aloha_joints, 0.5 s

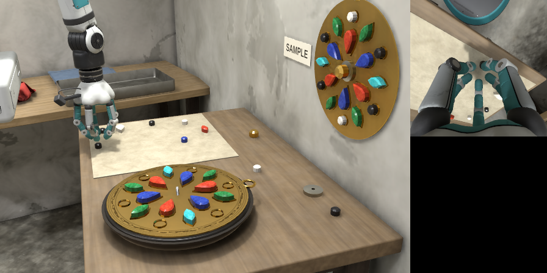R joints -37 29 138 -2 14 -24, 332 201 46, 0 -1 -100, 45 89 -1, 28, tips 0 -22 146, 21 -7 146, 13 18 146, -13 18 146, -21 -6 147. Torso joints 748. Base. Camera 258 -916 470, 30 88 -38, 94 -33 -3
[-0.642, 0.506, 2.400, -0.043, 0.237, -0.422, 0.18, 0.000, -0.022, 0.146, 0.021, -0.007, 0.146, 0.013, 0.018, 0.146, -0.013, 0.018, 0.146, -0.021, -0.006, 0.147, 0.748, 0.000, 0.000, 0.000]

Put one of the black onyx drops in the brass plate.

[-0.670, 0.533, 2.394, 0.007, 0.214, -0.460, 0.18, 0.000, -0.021, 0.147, 0.021, -0.007, 0.146, 0.013, 0.018, 0.146, -0.013, 0.018, 0.146, -0.021, -0.006, 0.147, 0.748, 0.000, 0.000, 0.000]
